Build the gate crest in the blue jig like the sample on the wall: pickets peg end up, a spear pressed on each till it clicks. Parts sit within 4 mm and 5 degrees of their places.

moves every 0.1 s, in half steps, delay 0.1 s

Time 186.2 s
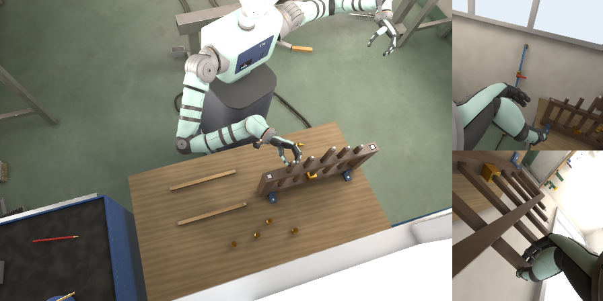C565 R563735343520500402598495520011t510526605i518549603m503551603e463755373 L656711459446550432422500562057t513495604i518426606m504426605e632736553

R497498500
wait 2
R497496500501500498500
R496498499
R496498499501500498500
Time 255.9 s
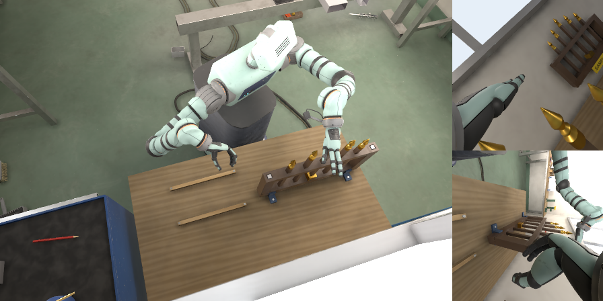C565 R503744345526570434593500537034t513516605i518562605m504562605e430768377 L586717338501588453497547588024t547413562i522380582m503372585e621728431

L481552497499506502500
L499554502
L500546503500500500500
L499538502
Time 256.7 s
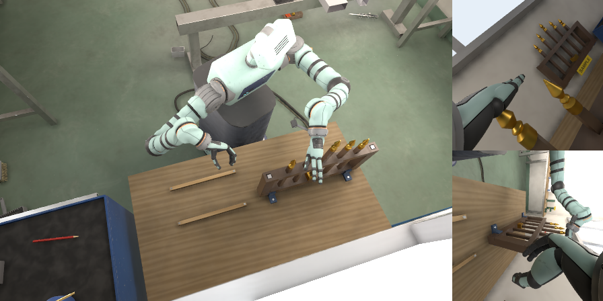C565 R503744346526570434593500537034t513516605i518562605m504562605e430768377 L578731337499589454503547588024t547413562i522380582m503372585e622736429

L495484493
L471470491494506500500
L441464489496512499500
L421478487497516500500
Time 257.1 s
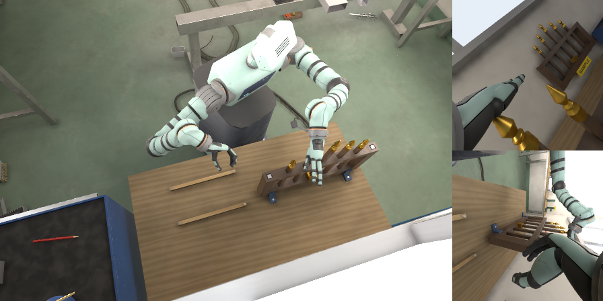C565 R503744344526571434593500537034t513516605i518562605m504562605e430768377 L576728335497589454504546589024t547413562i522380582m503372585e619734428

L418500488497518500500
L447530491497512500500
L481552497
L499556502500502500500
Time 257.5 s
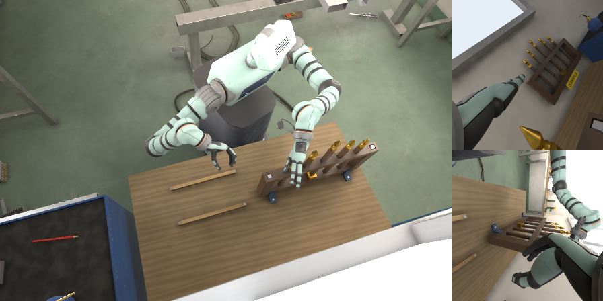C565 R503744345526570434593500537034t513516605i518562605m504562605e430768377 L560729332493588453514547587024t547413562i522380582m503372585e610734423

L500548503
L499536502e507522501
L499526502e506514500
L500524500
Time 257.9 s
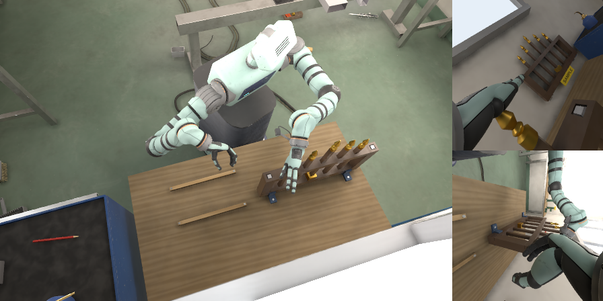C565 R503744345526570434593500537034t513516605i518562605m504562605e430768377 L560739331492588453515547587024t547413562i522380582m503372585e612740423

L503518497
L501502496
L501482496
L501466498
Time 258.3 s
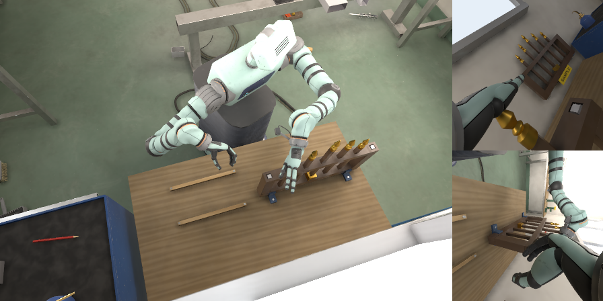C565 R503744345526571434593500537034t513516605i518562605m504562605e430768377 L560739332493589456515545588024t547413562i522380582m503372585e612739423

L500458506
L499468510
hold
L502496504499500502500
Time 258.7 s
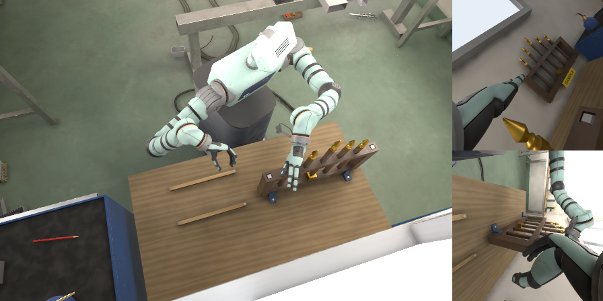C565 R503744345526570434593500537034t513516605i518562605m504562605e430768377 L560733331492588454515547587024t547413562i522380582m503372585e611736423

L502498501
L500494503
L499480510
L496468523
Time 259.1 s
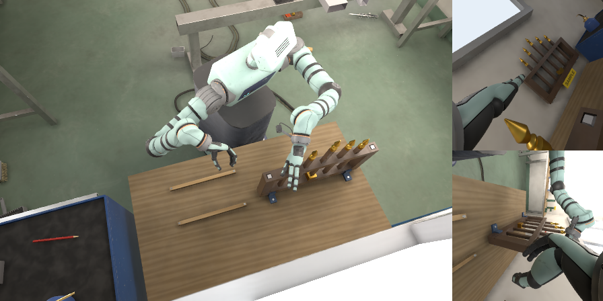C565 R503744345526571434593500537034t513516605i518562605m504562605e430768377 L560733331492588454515547587024t547413562i522380582m503372585e611736423

L488472553
L478482584
L472490600
L470492606
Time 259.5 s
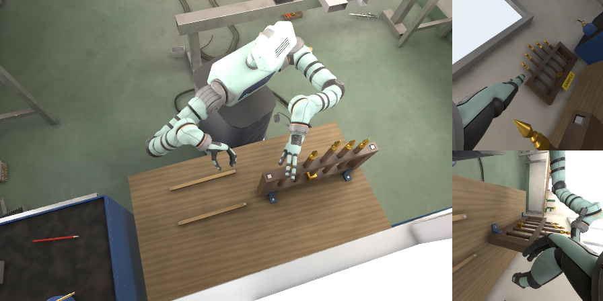C565 R503744345526571434593500537034t513516605i518562605m504562605e430768377 L557728342492588453515548587024t547413562i522380582m503372585e615734426

L469492603
L472492594
L479494574
L487496549
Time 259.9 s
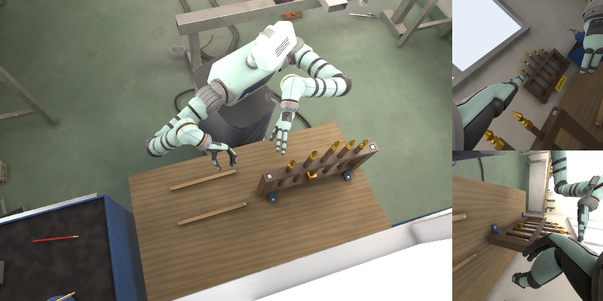C565 R503744345526570434593500537034t513516605i518562605m504562605e430768377 L551726363492588453515548586024t547413562i522380582m503372585e621730430

L493496526
hold
L499498504
hold
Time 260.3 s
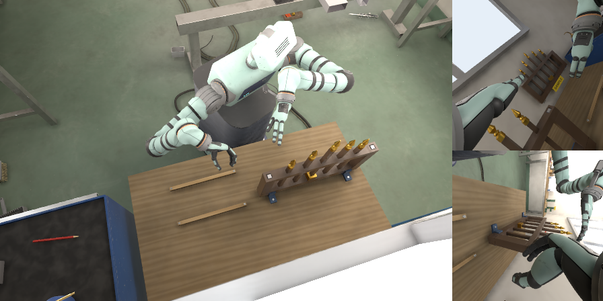C565 R503744345526571434593500537034t513516605i518562605m504562605e430768377 L549726369492588453515547587024t547413562i522380582m503372585e622727431

hold
hold
hold
hold
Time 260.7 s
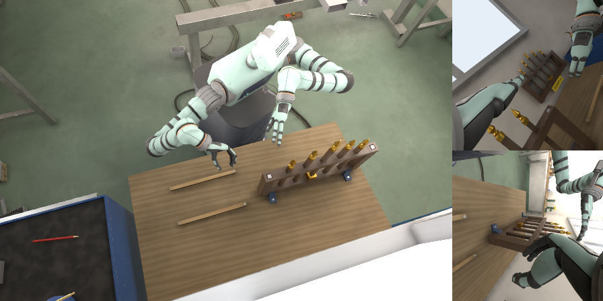C565 R503744345526571434593500537034t513516605i518562605m504562605e430768377 L549726369492588453515547587024t547413562i522380582m503372585e622727431

hold
hold
hold
hold
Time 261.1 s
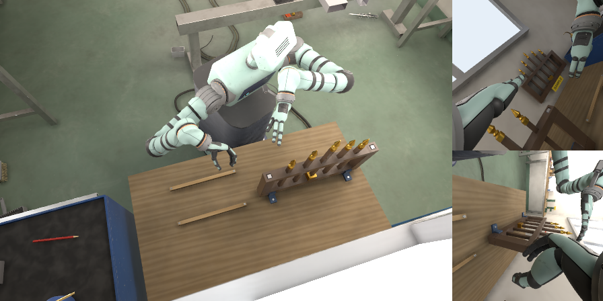C565 R503744345526571434593500537034t513516605i518562605m504562605e430768377 L549726369492588453515547587024t547413562i522380582m503372585e622727431

done
